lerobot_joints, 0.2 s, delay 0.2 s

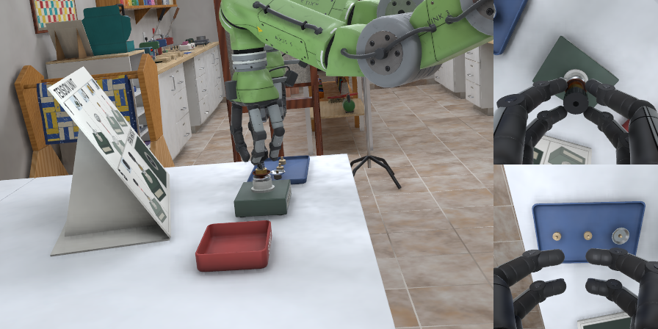R joints 23 -8 82 31 130 134 17, 499 -375 1020, 0 0 -100, 0 100 0, 20, tips 18 -18 130, 18 18 130, -18 18 130, -18 -19 131. L joints -37 25 31 55 122 145 103, 502 -122 1009, -1 0 -100, -56 83 0, 19, tips 18 18 147, 18 -18 146, -18 -18 146, -18 18 147. Torso joints 816. Base. Camera 356 984 1262, 15 -96 -24, -99 -13 -10
{"right_j1.pos": 22.9, "right_j2.pos": -7.8, "right_j3.pos": 82.2, "right_j4.pos": 31.3, "right_j5.pos": 130.3, "right_j6.pos": 134.0, "right_j7.pos": 17.4, "right_grip.pos": 16, "right_thumb_x.pos": 18.4, "right_thumb_y.pos": -18.4, "right_thumb_z.pos": 130.5, "right_index_x.pos": 18.4, "right_index_y.pos": 18.0, "right_index_z.pos": 130.3, "right_middle_x.pos": -18.4, "right_middle_y.pos": 18.0, "right_middle_z.pos": 130.3, "right_ring_x.pos": -18.4, "right_ring_y.pos": -18.7, "right_ring_z.pos": 130.8, "left_j1.pos": -37.0, "left_j2.pos": 24.9, "left_j3.pos": 31.0, "left_j4.pos": 55.5, "left_j5.pos": 122.1, "left_j6.pos": 145.3, "left_j7.pos": 103.4, "left_grip.pos": 15, "left_thumb_x.pos": 18.3, "left_thumb_y.pos": 17.9, "left_thumb_z.pos": 146.6, "left_index_x.pos": 18.4, "left_index_y.pos": -17.6, "left_index_z.pos": 146.4, "left_middle_x.pos": -18.4, "left_middle_y.pos": -17.6, "left_middle_z.pos": 146.4, "left_ring_x.pos": -18.4, "left_ring_y.pos": 17.6, "left_ring_z.pos": 146.7, "t1.pos": 815.6, "forward.pos": 0.0, "left.pos": 0.0, "turn_left.pos": 0.0}

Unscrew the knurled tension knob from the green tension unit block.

{"right_j1.pos": 22.9, "right_j2.pos": -7.8, "right_j3.pos": 82.2, "right_j4.pos": 31.3, "right_j5.pos": 130.2, "right_j6.pos": 134.0, "right_j7.pos": 17.4, "right_grip.pos": 16, "right_thumb_x.pos": 18.4, "right_thumb_y.pos": -18.3, "right_thumb_z.pos": 130.5, "right_index_x.pos": 18.4, "right_index_y.pos": 17.4, "right_index_z.pos": 130.4, "right_middle_x.pos": -18.4, "right_middle_y.pos": 17.4, "right_middle_z.pos": 130.4, "right_ring_x.pos": -18.4, "right_ring_y.pos": -18.9, "right_ring_z.pos": 130.2, "left_j1.pos": -37.2, "left_j2.pos": 22.3, "left_j3.pos": 38.6, "left_j4.pos": 48.3, "left_j5.pos": 125.1, "left_j6.pos": 141.0, "left_j7.pos": 55.5, "left_grip.pos": 15, "left_thumb_x.pos": 18.3, "left_thumb_y.pos": 16.9, "left_thumb_z.pos": 146.6, "left_index_x.pos": 18.4, "left_index_y.pos": -17.8, "left_index_z.pos": 146.3, "left_middle_x.pos": -18.4, "left_middle_y.pos": -17.2, "left_middle_z.pos": 146.5, "left_ring_x.pos": -18.4, "left_ring_y.pos": 16.8, "left_ring_z.pos": 146.7, "t1.pos": 815.6, "forward.pos": -0.2, "left.pos": -0.2, "turn_left.pos": 0.0}
